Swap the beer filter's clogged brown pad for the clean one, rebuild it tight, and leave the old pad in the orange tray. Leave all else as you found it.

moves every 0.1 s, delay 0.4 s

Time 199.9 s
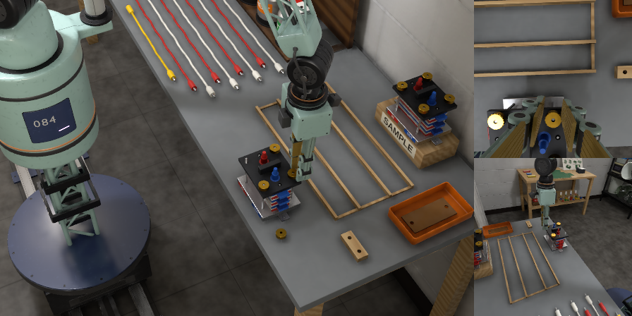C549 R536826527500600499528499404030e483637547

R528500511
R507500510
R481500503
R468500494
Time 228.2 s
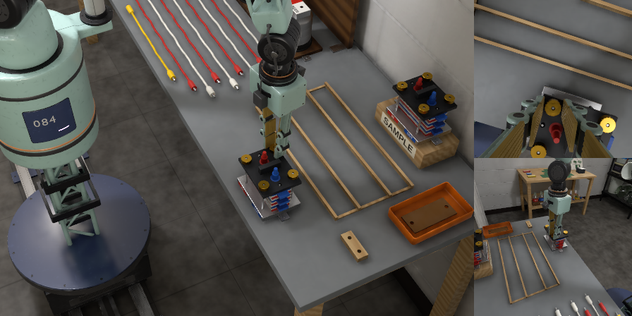C549 R522826547500600500559500419032e481631558

R475500486
R478500480
R497500487
R518500503
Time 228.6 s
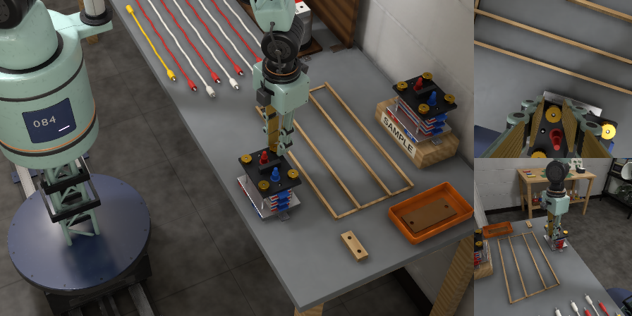C549 R525826550500600500559500419031e482632561

R529500517
R523500520
R503500512
R480500496
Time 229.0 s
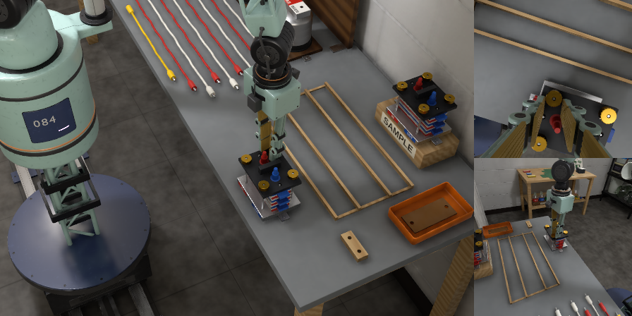C549 R519826544501600500559500419030e480631556

R471501483
R477501480
R496500487
R519500503
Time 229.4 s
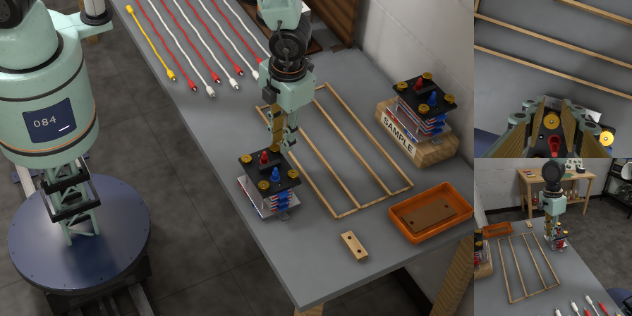C549 R526826551499600500559500419029e483632562

R529500517
R523500520
R504500512
R481500496
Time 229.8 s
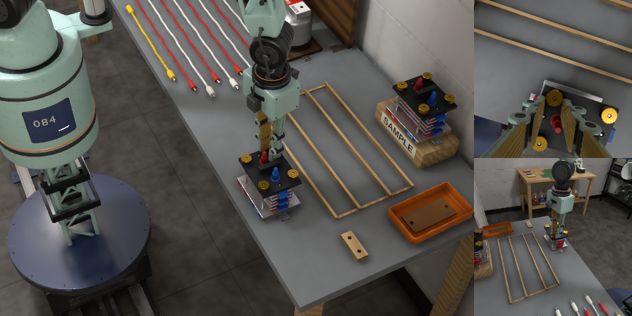C549 R519826544501600500559499419030e480631556

R471500483
R477500480
R496500487
R518501503
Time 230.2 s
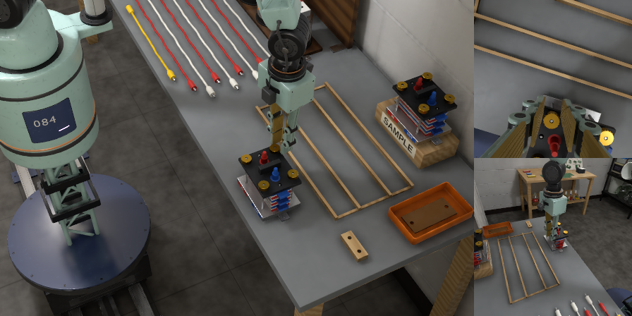C549 R526826551499600499559500419029e483632562

R528501515
R516500511
R496500499
R488500494
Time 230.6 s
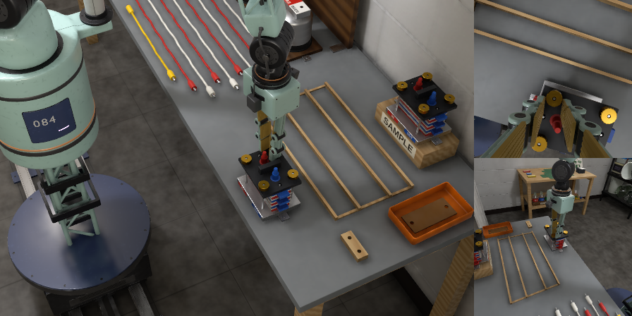C549 R519826544501600500559499419030e480631556

hold
R499500500
hold
hold
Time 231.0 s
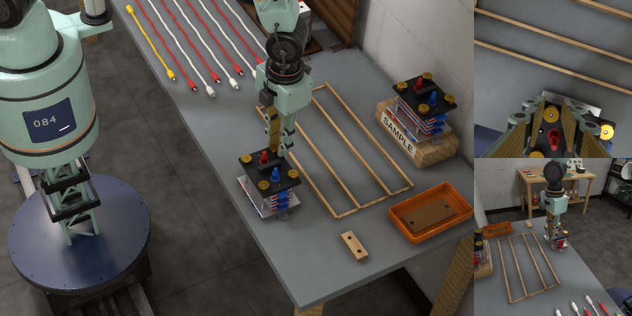C549 R523826548499600500559501419029e482632559

hold
R500500500500500500485
hold
hold
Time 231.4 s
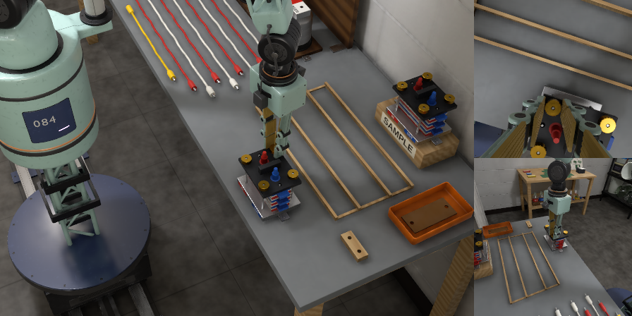C549 R522826547500600500559500419029e481631558

hold
R500500500500509500500
R500500500500525500500
R500500500500537500500
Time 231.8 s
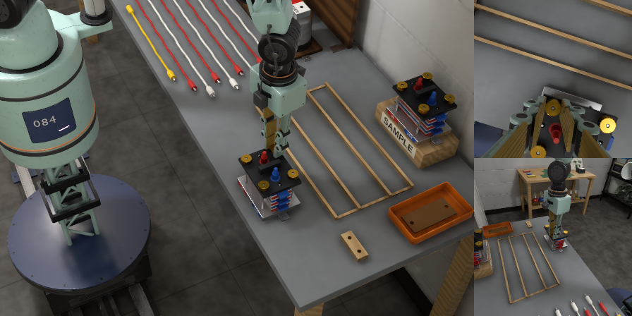C549 R522826547500600500559500419026e481631558

R500500500500542500500
R500500500500542500500
R500500500500542500500
R500500500500541500500
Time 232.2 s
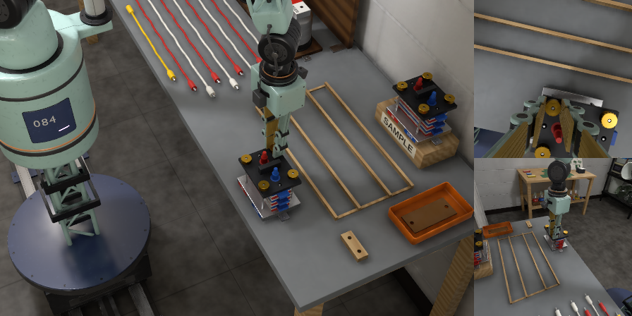C549 R522826547500600500545500411025e481631558

R500500500500542500500
R500500500500542500500
R500500500500542500500
R500500500500541500500
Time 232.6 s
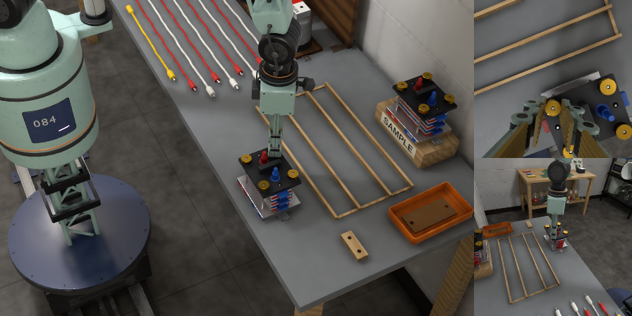C549 R522826547500600500486500401025e482631558

R500500500500529500500
R500500500500513500500
hold
hold
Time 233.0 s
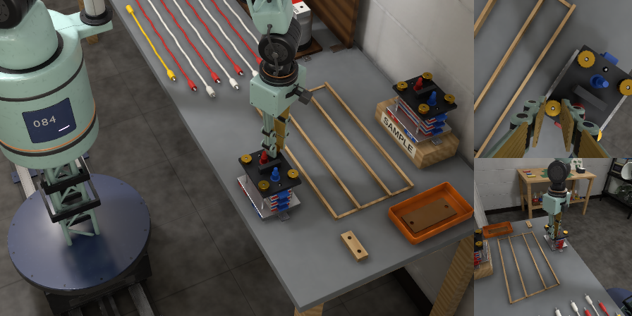C549 R522826547500600500432500427025e482631558

R500500500500513500500
R500500500500522500500
R500500500500517500500
R500500500500507500500
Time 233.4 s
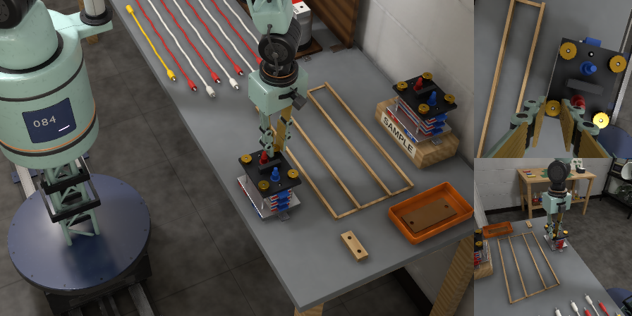C549 R522826547500600500416500446025e482631558

hold
hold
R500500500500512500500
R500500500500522500500
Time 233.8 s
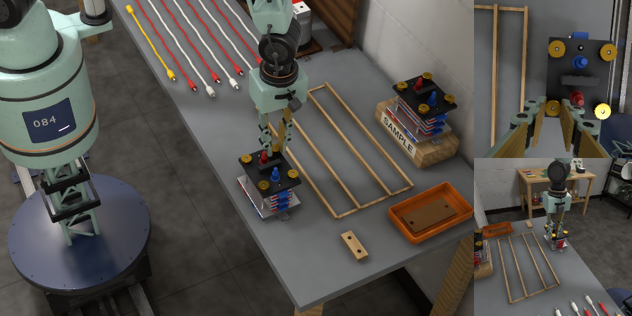C549 R522826547500600500407500464025e482631558

R500500500500518500500
hold
hold
hold
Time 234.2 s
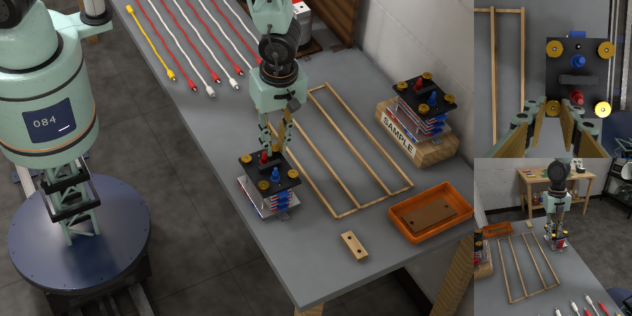C549 R522826547500600500404500471025e482631558

R500500500500510500500
R500500500500518500500
R500500500500514500500
R500500500500506500500
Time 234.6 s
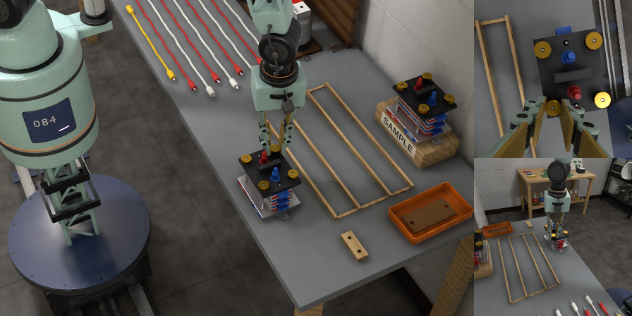C549 R522826547500600500401500486025e482631558

hold
hold
R500500500500517500500
R500500500500534500500
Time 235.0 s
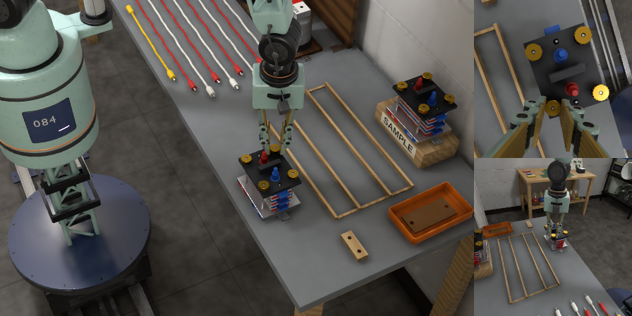C549 R522826547500600500400500502025e482632558

R500500500500542500500
R500500500500542500500
R500500500500542500500
R500500500500541499500
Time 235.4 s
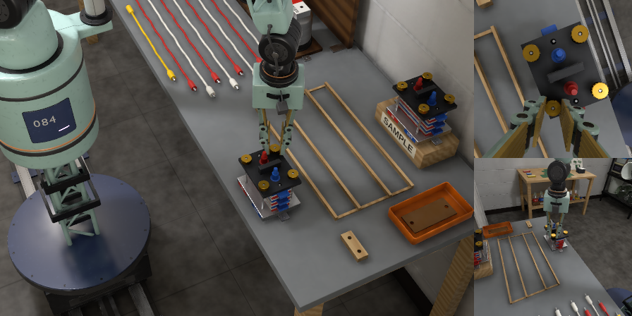C549 R522826547500600500401500511025e482632558

R500500500500533499500
R500500500500518500500
hold
hold
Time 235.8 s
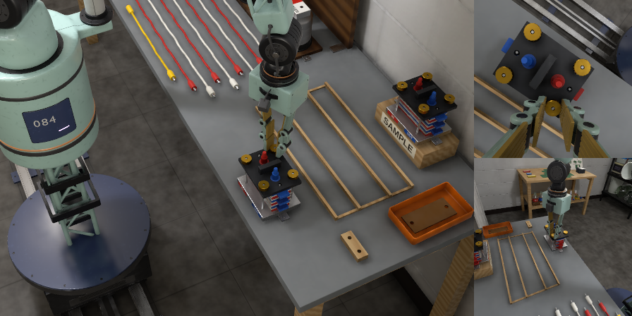C549 R522826547500600500425500566025e482632558

R500500500500513499500
R500500500500523499500
R500500500500518500500
hold
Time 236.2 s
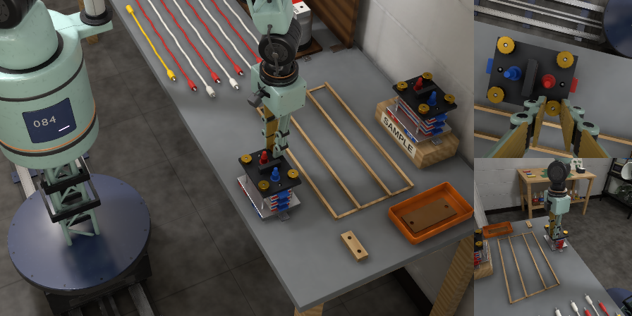C549 R522827547499600500448500585025e482632558

hold
R500499500500510500500
R500499500500518500500
R500499500500515500500
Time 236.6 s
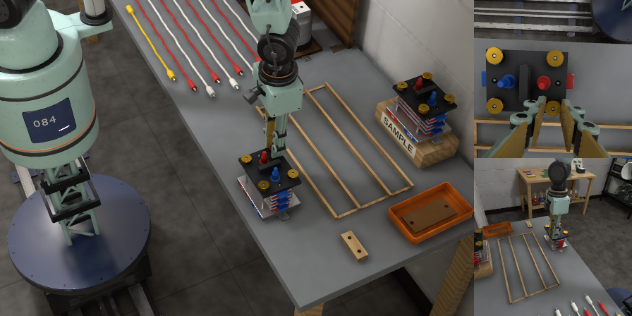C549 R522827547500600500466500594026e482631558

hold
hold
hold
hold
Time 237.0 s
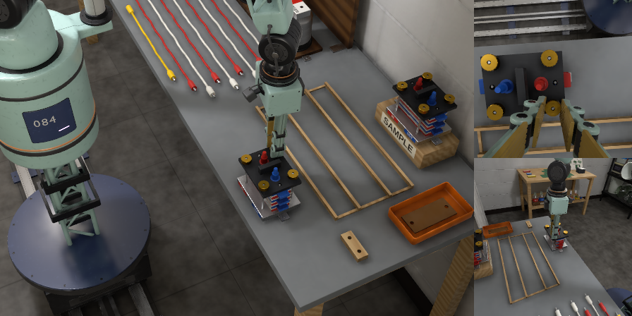C549 R522827547500600500479500598026e482632558

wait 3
R500499500500513500500
R500499500500523500500
R500499500500518500500
hold
hold
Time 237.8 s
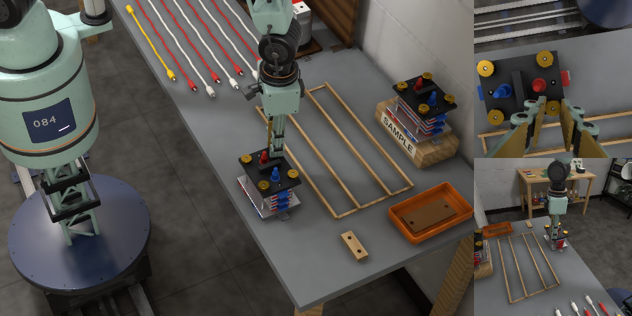C549 R522827547500600500484500599025e482632558

R500499500500502500500
hold
R500499500500502500510
R500499500500502500508
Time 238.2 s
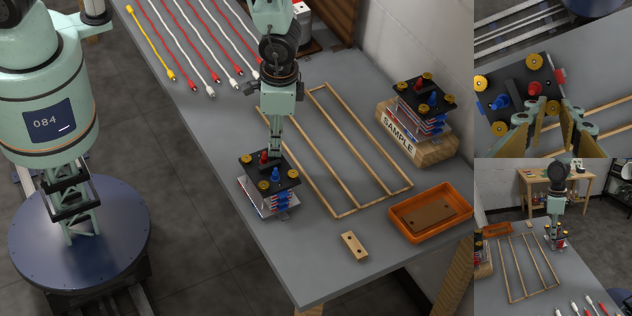C549 R522826547500600500506500600024e482632558

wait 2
R500500500500498500500
R500500500500483500500
R500500500500468500500
R500500500500460500500
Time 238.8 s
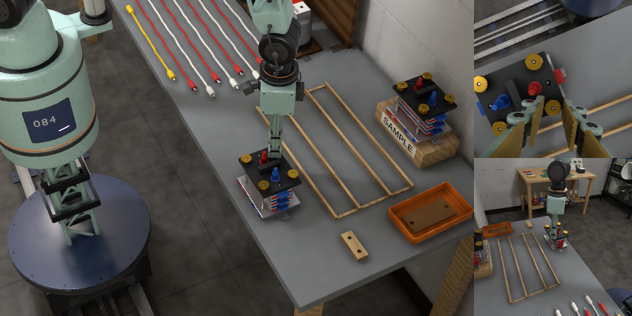C549 R522826547500600500507500600032e481631558

R499500500500459500500
R500500500500459500500
R500500500500459500500
R500500500500459500500
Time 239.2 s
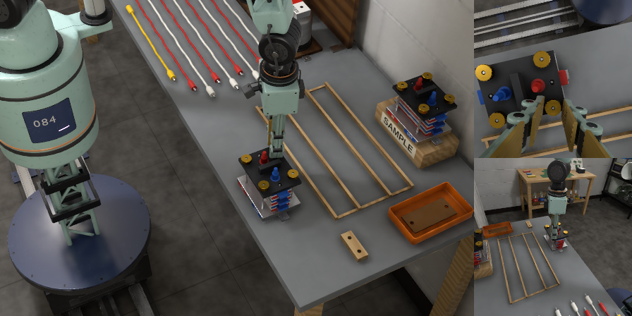C549 R522826547500600500484500599032e481631558

R500500500500459500500
R500500500500459500500
R500500500500459500500
R500500500500459500500
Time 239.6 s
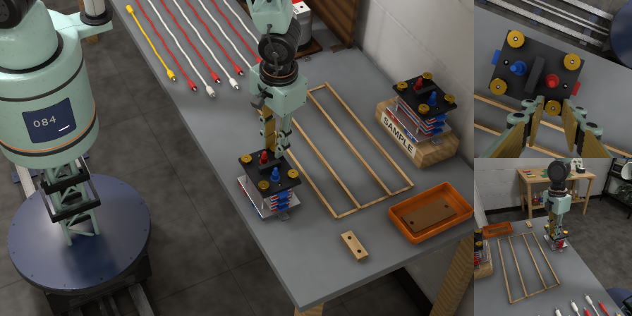C549 R522826547500600500430500572032e481631558

R500500500500459500500
R500500500500459500500
R500500500500459500500
R500500500500459500500
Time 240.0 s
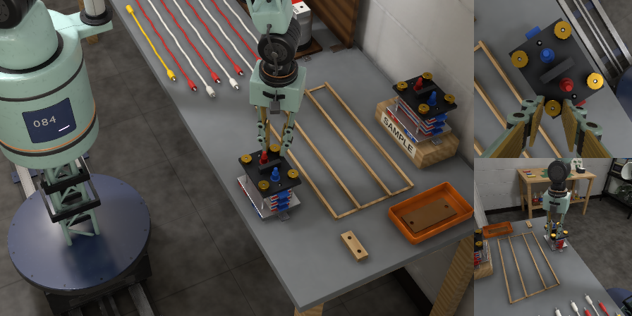C549 R522826547500600500402500519032e481631558

R500500500500459500500
R500500500500459500500
R500500500500459500500
R501500499500459500500
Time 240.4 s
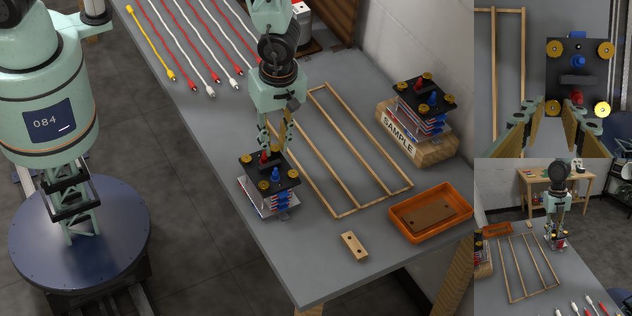C549 R522826547500600500409500459032e481631558

R501500499500460500500
R500500500500459500500
R500500500500466500500
R500500500500483500500
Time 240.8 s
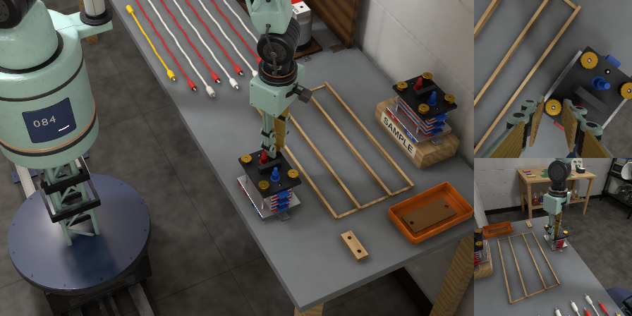C549 R522826547500600500449500414032e481631558

R500500500500496500500
hold
hold
hold
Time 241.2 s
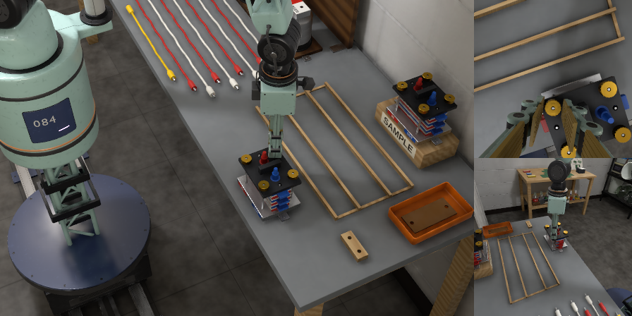C549 R522826547500600500503500400032e481631558

hold
hold
R500501500
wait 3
R500500500500500500483
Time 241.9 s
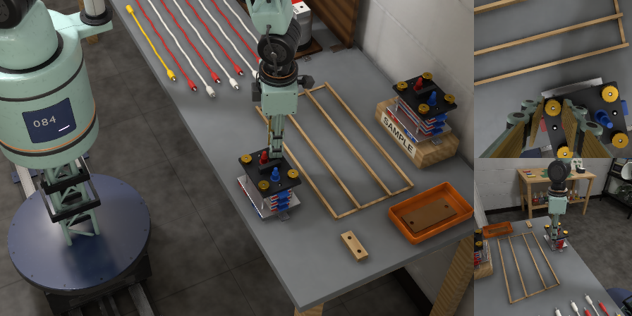C549 R522826547500600500506500400032e481631558

hold
hold
hold
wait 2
R500500500500507500500
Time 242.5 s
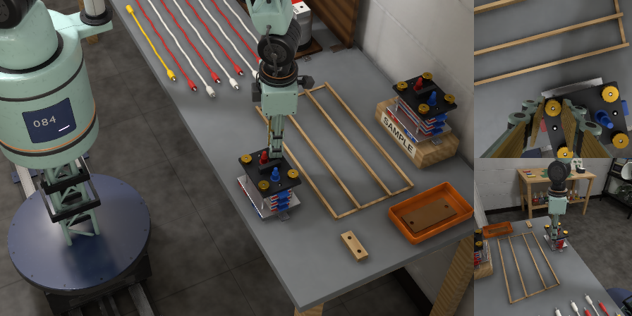C549 R522827547500600500506500400025e481632558

R500500500500523500500
R500499500500536500500
R500499500500542500500
R501500500500543500500
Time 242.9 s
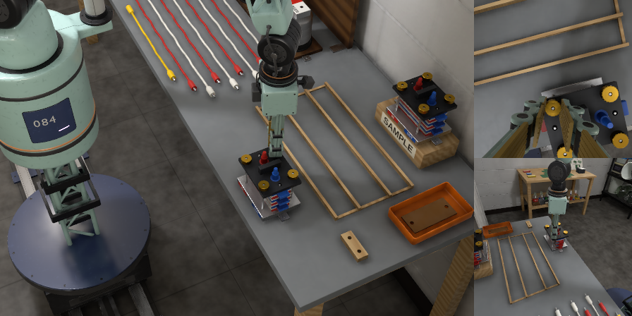C549 R522827547500600500505500400024e481632558

R501500500500543500500
R500500500501543500500
R499500500501542500500
R500500500500541500500
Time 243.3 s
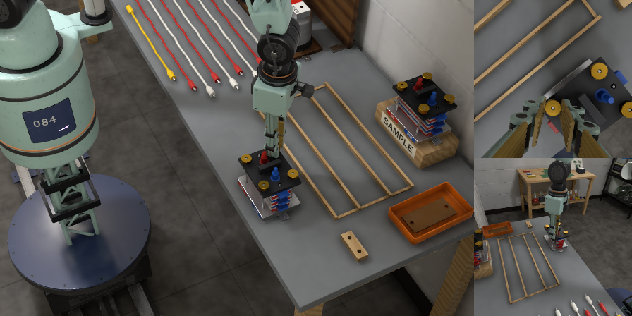C549 R522826547500600500457500410026e481631558

R500500500500543501500
R500500500500543500500
R500500500500532500500
R500500501500515500500
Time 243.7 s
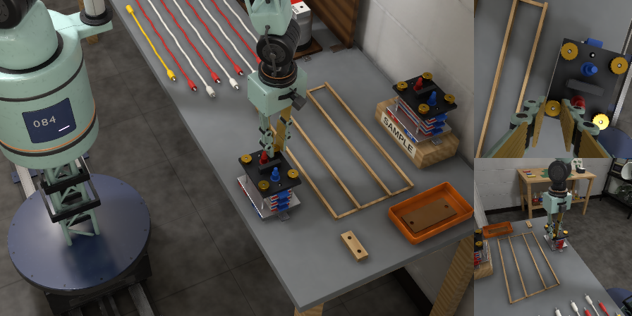C549 R522826547501600500413501451026e481631558

hold
hold
R500500500500511500500
R500500500500521500500
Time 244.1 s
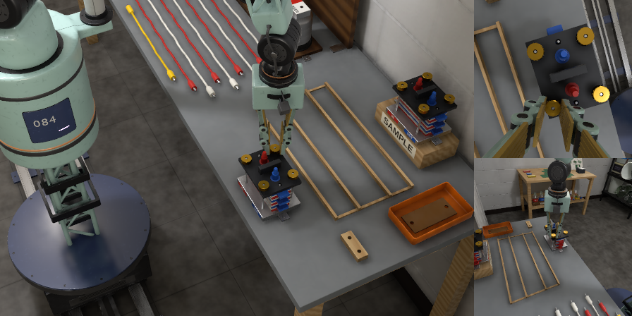C549 R522827547500600500400500500024e481631558

R500500500500518500500
hold
hold
hold
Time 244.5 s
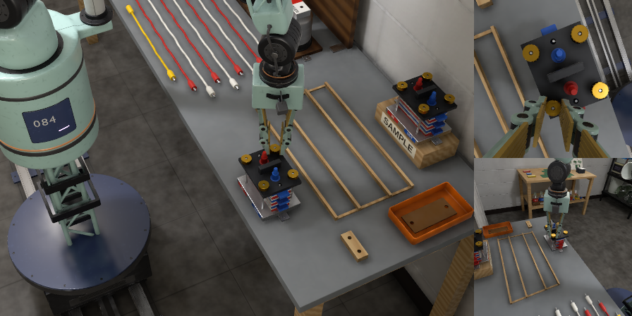C549 R522827547500600500400500510025e482632558

R500500500500502500510
R500500500500502500507
hold
hold
R500497500
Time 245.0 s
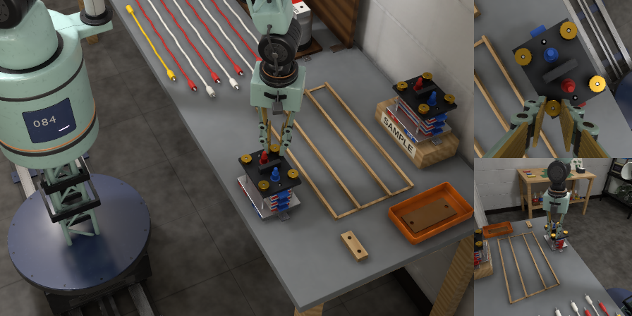C549 R522827547500600500402500520025e482632558

R500492500
R500485500
R500477500
R500476500
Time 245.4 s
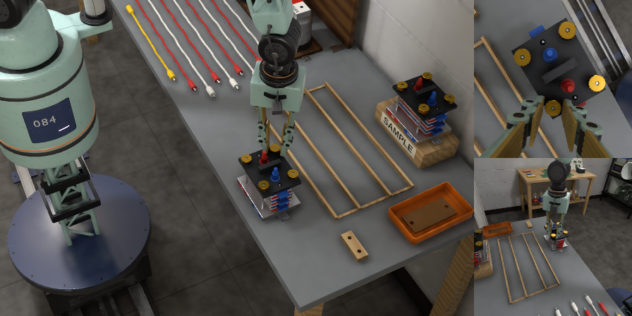C549 R522827547500600500402500521032e482632558

R500481500
R500490500
hold
hold
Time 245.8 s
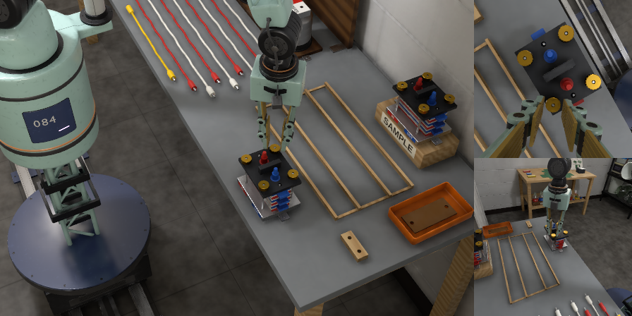C549 R522821547500600500402500521032e478627559

hold
hold
R499496496500500500540
R497491491500500500540
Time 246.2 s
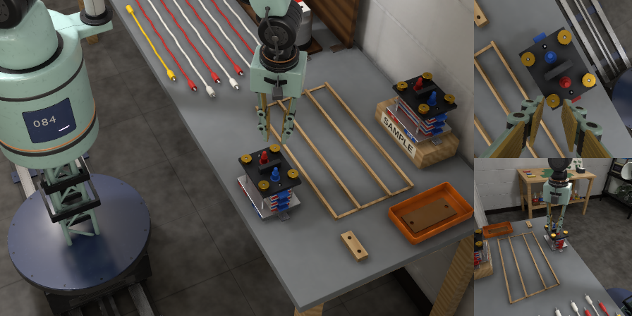C549 R522815547500600500402500521032e474623560

R495483483500500500540
R494476477500500500540
R494473474500500500540
R493474474500500500540
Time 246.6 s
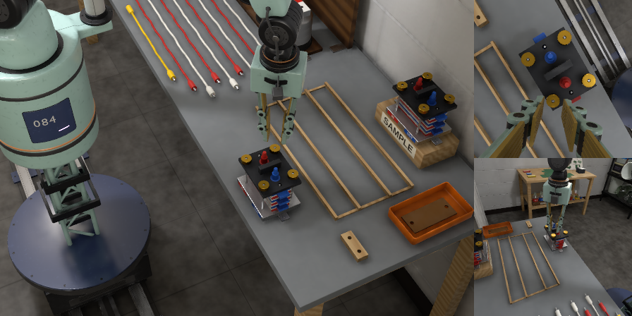C549 R522815547500600500402500521032e474623560

R495481480500500501540
R497488487499500501540
R499495495499500501540
R500499498499500500540
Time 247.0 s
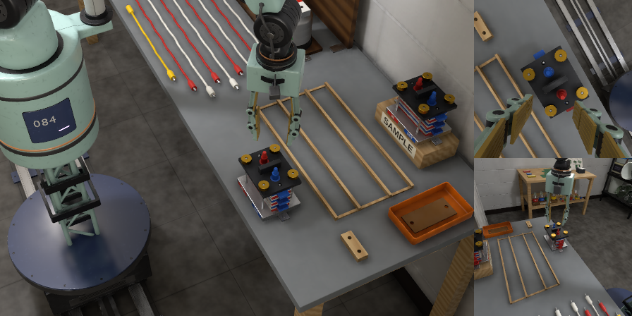C549 R520805538501600500402501521078e466617556

R500500499500500500540
hold
hold
hold
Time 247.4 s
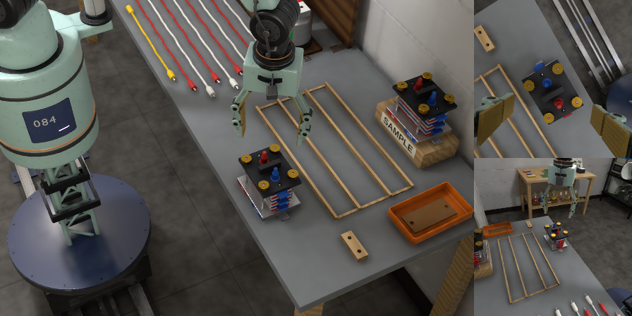C549 R518800532500600500402500521135e461614553

hold
hold
hold
hold
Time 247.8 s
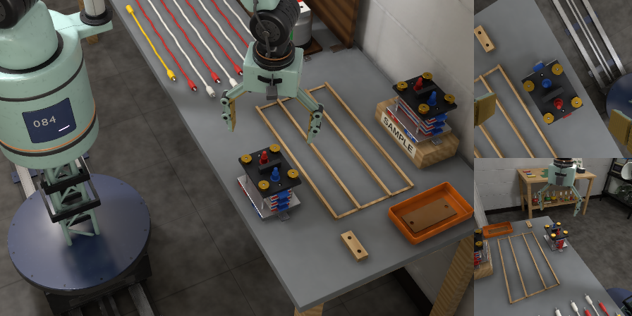C549 R518800532500600501402500521175e461614553

hold
hold
hold
hold
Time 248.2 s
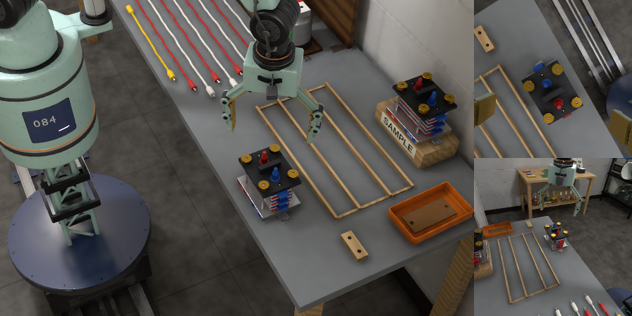C549 R518800532500600500402500521175e461614553

hold
hold
hold
hold
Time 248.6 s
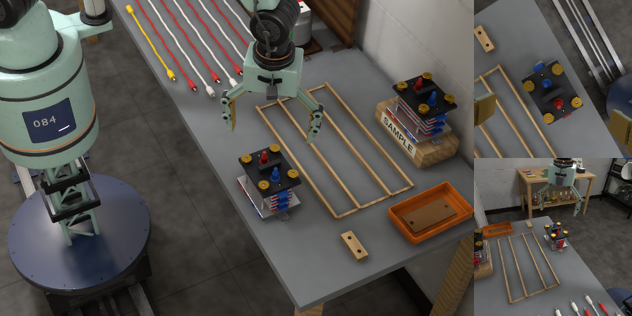C549 R518800532500600500402500521175e461614553

done
